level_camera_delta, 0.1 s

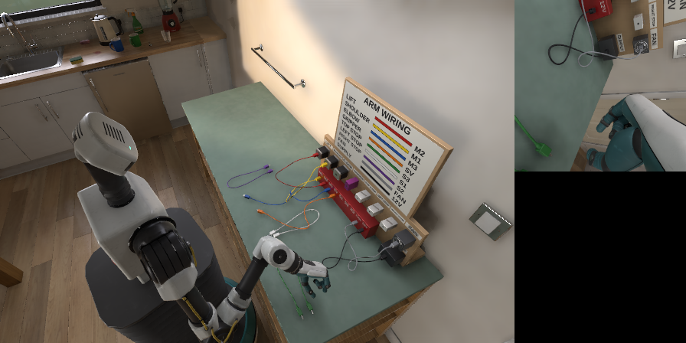R 143 935 342, 22 81 -54, 93 0 37, 15, tips 15 26 124, 15 68 125, 6 43 74, -10 41 66, -21 39 59. Base. Camera 1039, -5 72 69, 100 6 0

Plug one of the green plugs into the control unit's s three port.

R488508496500499500500t500500500i500500500m500500499r500500500l500500500 B500500500
